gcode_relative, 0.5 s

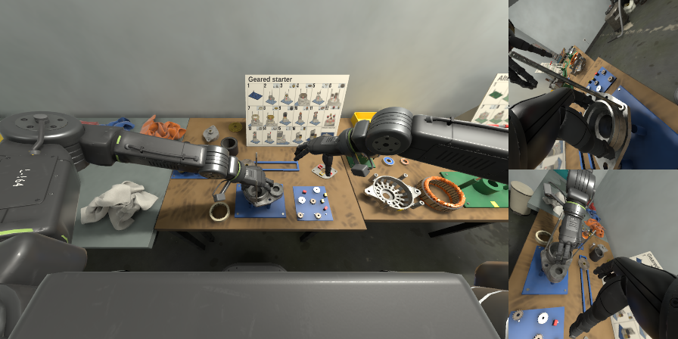R 409 -168 218, 0 0 -100, 58 82 0, 81, tips 13 -10 103, 18 89 104, 3 90 105, -11 90 102, -24 88 86. L 391 -6 111, 19 -3 -98, 1 100 -3, 75, tips 13 3 105, 20 -85 105, 5 -85 106, -9 -36 47, -18 -35 43. Base. Head 0 56. Camera 125 -1 620, 56 0 -83, 0 -100 0

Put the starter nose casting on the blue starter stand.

T2 G91 G1 X0.2 Y-0.3 Z-12.5 A0.0 B0.0 C0.0 S60.0
T2 M100 (middle) 0.7 0.9 -1.0
